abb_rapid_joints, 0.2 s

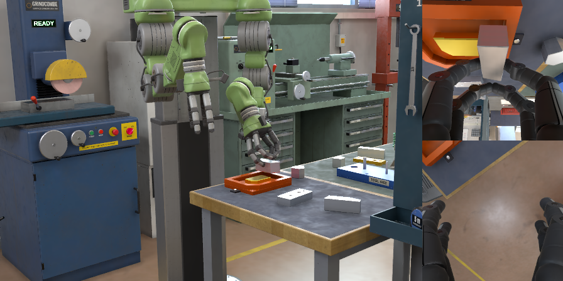R joints 9 0 93 30 110 165 118, 542 -251 232, 9 6 -99, 94 -34 7, 126, tips 18 -74 147, 18 74 147, -18 74 147, -18 -74 147. L joints -41 -19 29 114 109 126 87, 433 40 79, 54 12 -83, -20 98 1, 23, tips 18 19 146, 18 -20 147, -18 -5 140, -18 5 140. Torso joints 732. Base. Camera 1880 -886 476, -88 44 -19, 45 89 -3
T_ROB_R: MoveAbsJ [8.8,0.0,93.2,30.0,109.6,164.9,118.3], vmax, fine, tool0;
T_ROB_R: g_MoveTo 126.1;
T_ROB_R: Set_thumb [18.4,-73.8,146.7];
T_ROB_R: Set_index [18.4,73.6,146.7];
T_ROB_R: Set_middle [-18.4,73.6,146.7];
T_ROB_R: Set_ring [-18.4,-73.6,146.7];
T_ROB_L: MoveAbsJ [-40.8,-18.7,28.8,113.8,109.0,125.8,87.1], vmax, fine, tool0;
T_ROB_L: g_MoveTo 23.1;
T_ROB_L: Set_thumb [18.4,19.0,146.1];
T_ROB_L: Set_index [18.4,-20.1,146.6];
T_ROB_L: Set_middle [-18.4,-4.9,140.5];
T_ROB_L: Set_ring [-18.4,4.6,140.5];
Set_torso [732.0];
Set_base [0.0,0.0,0.0];

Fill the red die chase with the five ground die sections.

T_ROB_R: MoveAbsJ [8.8,-0.2,93.4,30.2,109.6,164.9,118.3], vmax, fine, tool0;
T_ROB_L: MoveAbsJ [-40.8,-18.8,29.0,113.9,108.9,126.3,86.6], vmax, fine, tool0;
T_ROB_L: g_MoveTo 8.1;
T_ROB_L: Set_thumb [18.3,-14.7,126.5];
T_ROB_L: Set_index [18.4,26.8,114.8];
T_ROB_L: Set_middle [-18.4,23.0,121.6];
T_ROB_L: Set_ring [-18.4,-23.3,121.5];
Set_base [0.2,0.0,0.0];
